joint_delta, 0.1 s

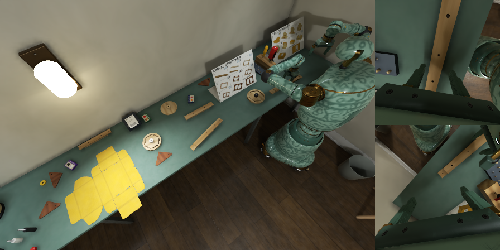R joints 116 60 -74 129 -117 134 -126, 384 -241 1026, 1 1 -100, 50 87 1, 110. L joints 94 10 -88 109 -136 115 -32, 397 -18 851, -1 1 -100, -100 4 1, 58. Torso joints 219. Base. Camera -141 1199 1999, 48 -19 -86, -51 -85 -9

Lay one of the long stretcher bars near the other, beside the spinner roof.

R500500500500500499500500 L481462488457485479513500 B500500500
